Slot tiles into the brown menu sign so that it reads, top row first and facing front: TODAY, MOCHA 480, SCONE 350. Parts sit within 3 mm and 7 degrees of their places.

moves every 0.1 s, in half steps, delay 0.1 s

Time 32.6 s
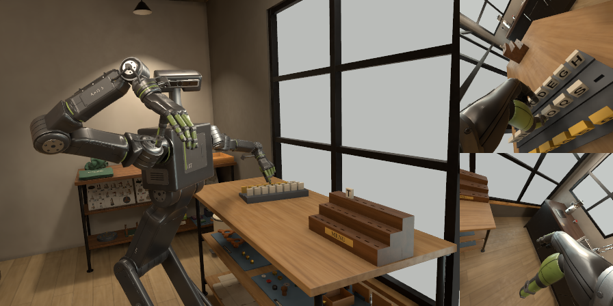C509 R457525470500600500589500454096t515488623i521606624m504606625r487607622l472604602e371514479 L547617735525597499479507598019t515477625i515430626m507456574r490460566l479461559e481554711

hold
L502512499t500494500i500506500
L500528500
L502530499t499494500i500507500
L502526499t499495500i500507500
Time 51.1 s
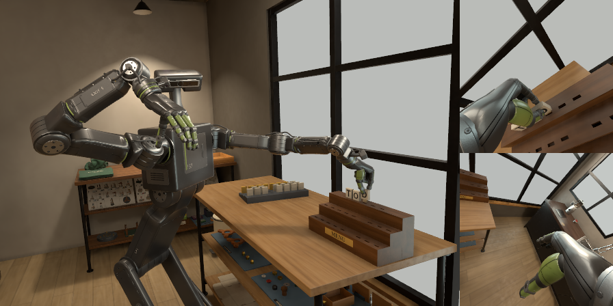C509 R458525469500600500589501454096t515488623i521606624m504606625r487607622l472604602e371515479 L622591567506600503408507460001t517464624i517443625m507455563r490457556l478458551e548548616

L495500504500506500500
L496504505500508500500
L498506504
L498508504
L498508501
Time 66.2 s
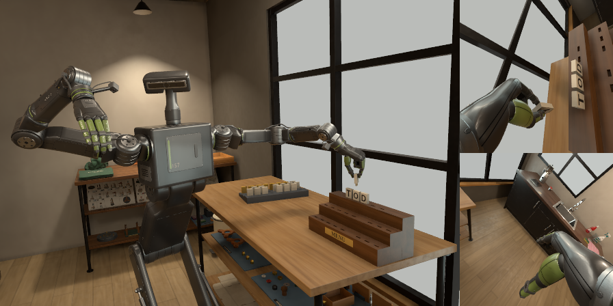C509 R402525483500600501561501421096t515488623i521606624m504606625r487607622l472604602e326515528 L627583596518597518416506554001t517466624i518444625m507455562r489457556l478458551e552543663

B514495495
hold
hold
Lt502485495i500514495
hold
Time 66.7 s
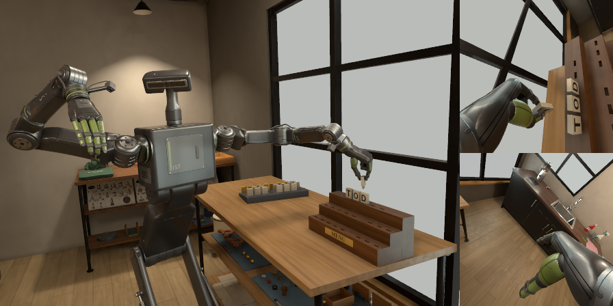C509 R402525477500600501560501420096t515488623i521606624m504606625r487607622l472604602e327515523 L629583586519597517417506555001t517466624i518444625m507455562r489457556l478458551e555543655

hold
hold
hold
hold
hold
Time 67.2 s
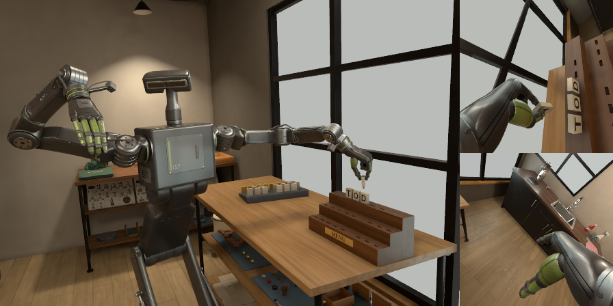C509 R402525477500600501560501420096t515488623i521606624m504606625r487607622l472604602e327515523 L629583586519597517417506555001t517466624i516444626m507455562r489457556l478458551e556544654

L498498491500482500500
L498496474500464500500
L496488448500454500500
L495478424500448500500
L494478405502444499500t500486495
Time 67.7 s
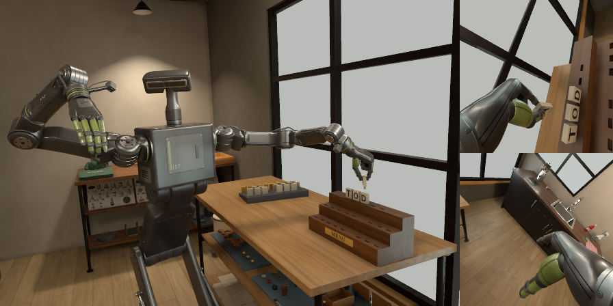C509 R402525477500600500560500420096t515488623i521606624m504606625r487607622l472604602e327515523 L628582581514597520406506535001t517466624i516444626m507455562r489457556l478458551e559547645

L493486400502442499500
L492494416500442497500
L492504439500446497500
L495528466502454499500
L498546487502462499500
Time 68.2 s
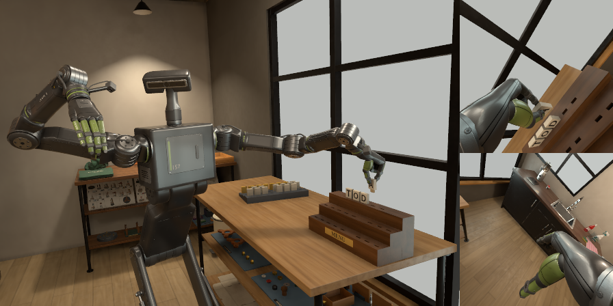C509 R402525477500600501560501420096t515488623i521606624m504606625r487607622l472604602e327515523 L626580558502597524402506482001t516465624i516444626m507455562r489457556l478458551e562550607

L499544498500476497500
L500532503500490497500
L500516503500496500500
hold
hold
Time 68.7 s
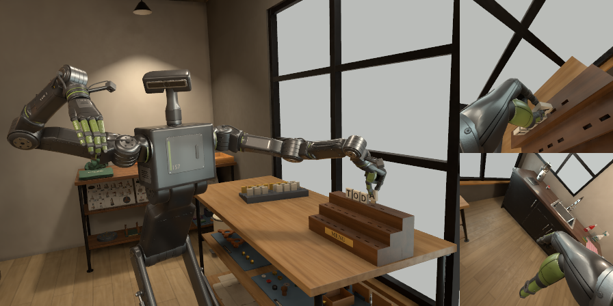C509 R402525477500600500560500420096t515488623i521606624m504606625r487607622l472604602e327515523 L626590556497597525408507463001t516465624i516444626m507455562r489457556l478458551e559553598

hold
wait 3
L501498504
hold
Lt500486495i503515494
hold
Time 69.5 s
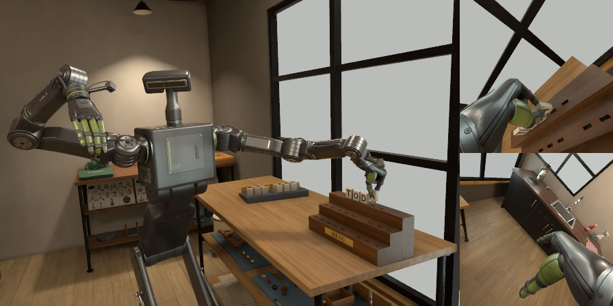C509 R402525477500600501560501420096t515488623i521606624m504606625r487607622l472604602e327515523 L626590556497597525408507463001t516465624i516444626m507455562r489457556l478458551e559553598

hold
L498500501500502500500
L500504503500506503500
L500508503499508506500
L500510503499506506500
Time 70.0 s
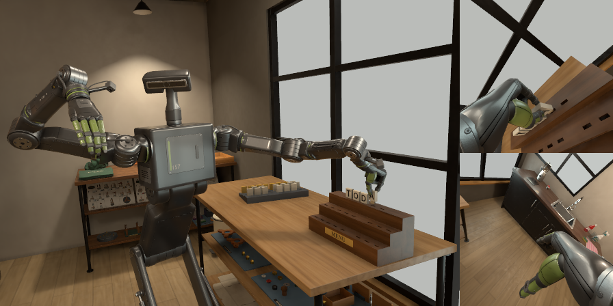C509 R402525477500600501560501420096t515488623i521606624m504606625r487607622l472604602e327515523 L626590556497597525407506465001t515466624i517444626m507455562r489457556l478458551e559553598

L500510503
L500508503
L498508501
L498498501
hold
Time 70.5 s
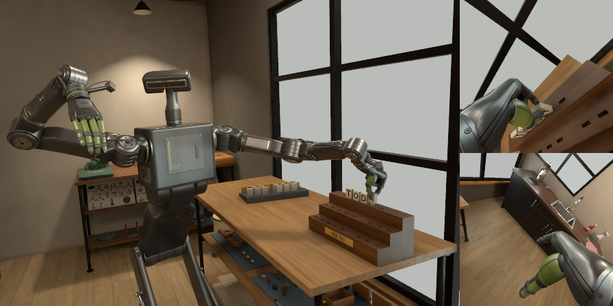C509 R401525477500600501560500420096t515488623i521606624m504606625r487607622l472604602e327515523 L626593557496597525406504467001t514465624i517444626m507455562r489457556l478458551e559554599

hold
hold
Lt504486496
hold
hold
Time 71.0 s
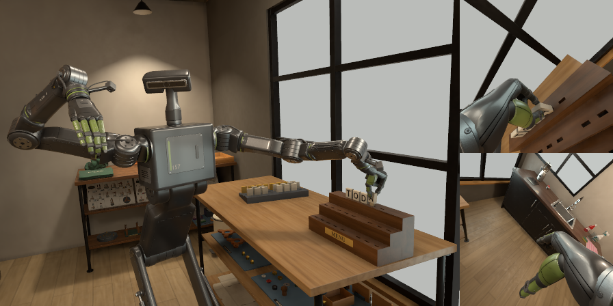C509 R402525477500600501560501420096t515488623i521606624m504606625r487607622l472604602e327515523 L626592557495597525406504467001t514465624i517444626m507455562r489457556l478458551e559554599

L500494503
L500492503499498498500
L498494501499492496500
L498496501502484493500
L499496498502480493500
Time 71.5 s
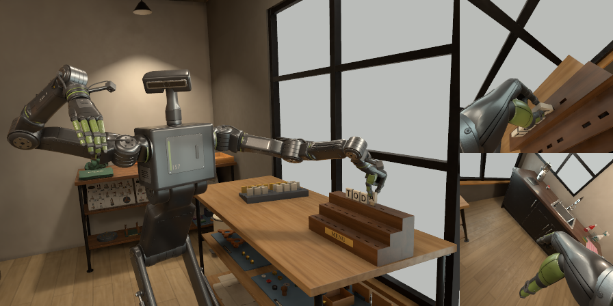C509 R402525477500600501560501420096t515488623i521606624m504606625r487607622l472604602e327515523 L626592557496597524407505465001t515466624i517444626m507455562r489457556l478458551e559554598

L500496500502484493500
L498498501501492494500
hold
hold
hold
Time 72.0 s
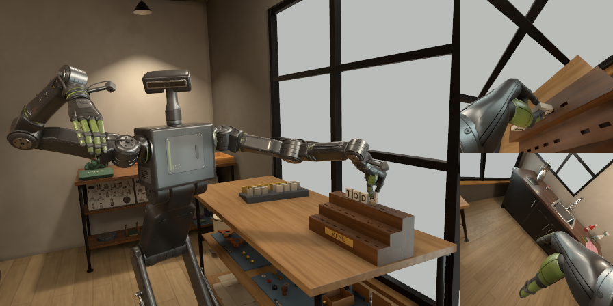C509 R402525477500600501560501420096t515488623i521606624m504606625r487607622l472604602e327515523 L626591556498597525412510454001t515466624i517444626m507455562r489457556l478458551e558553594

L500498503501500502500
L500498503502500506500
L500498503502502506500
L500502503501502504500
L499508506
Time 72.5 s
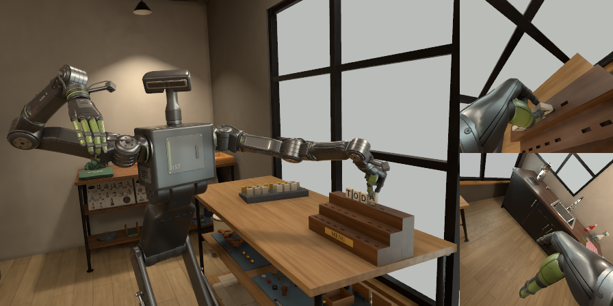C509 R402525477500600501560501420096t515488623i521606624m504606625r487607622l472604602e327515523 L626592556495596527411508455001t515466624i517444626m507455562r489457556l478458551e558552592

L500510503
L500510503
L498508501
L500508503
L500508503
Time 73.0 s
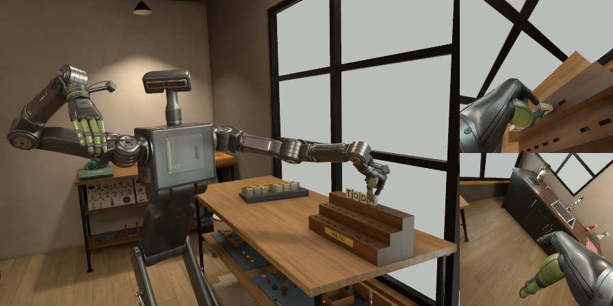C509 R402525477500600501560501420096t515488623i521606624m504606625r487607622l472604602e327515523 L626594557494596527411507455001t515466624i517444626m507455562r489457556l478458551e557553592

hold
hold
hold
L498500504500502500500t503489497i501510497
Lt501496499i500504499
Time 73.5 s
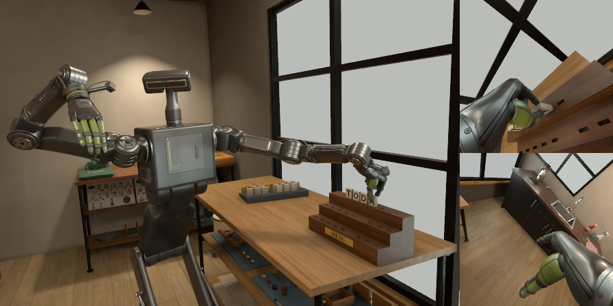C509 R402525477500600501560501420096t515488623i521606624m504606625r487607622l472604602e327515523 L626595556495596527411507455001t515466624i517444626m507455562r489457556l478458551e557554592

Lt500501500i500499500
L500500503t500504500i500497500
Lt500504500i500496500
Lt500503500
Lt500501500i499496500m500501503r500501502l500501502
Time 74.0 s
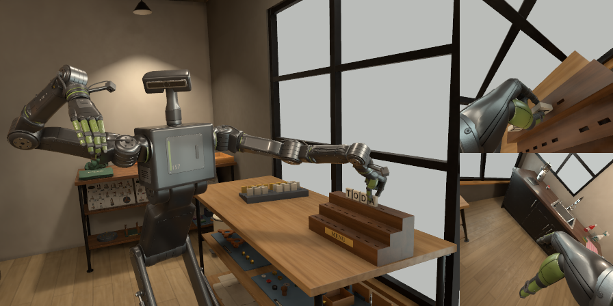C509 R402525477500600501560501420096t515488623i521606624m504606625r487607622l472604602e327515523 L626596557495596527410507456007t515470624i517440626m507455562r489457556l478458551e557554593

L498494501t500503500i499494499m500500504r500501504
L498484501t500507500i499491499m500501508l501502505
L498474501500502500500m500501504r500501507l501501504
L498462504501514502500t500504500m500500502l500500503
L499454508501530502500m499500505l500500503
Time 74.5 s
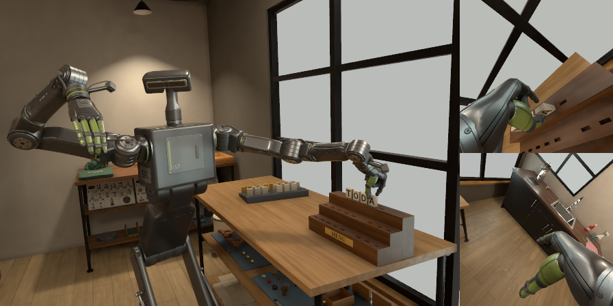C509 R402525477500600501560501420096t515488623i521606624m504606625r487607622l472604602e327515523 L626592556495596527410507458018t515476624i516431625m507456569r490459563l478460556e558553593

L503456520504552502500r500500502
L506466538507570502500m500501504
L512474559507582502500i499500500m500500501e514494639
L514478572508584501500
L513484570507576500500l501501501
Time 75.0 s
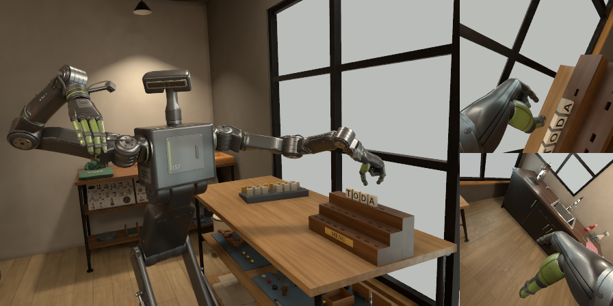C509 R402525477500600501560501420096t515488623i521606624m504606625r487607622l472604602e327515523 L629582566512594531402507517019t515477624i515429625m506457574r490459566l478460559e562553618

L510490560504564499500
L507498542502542499500
L505502524500518500500
L502502509498506501500
hold
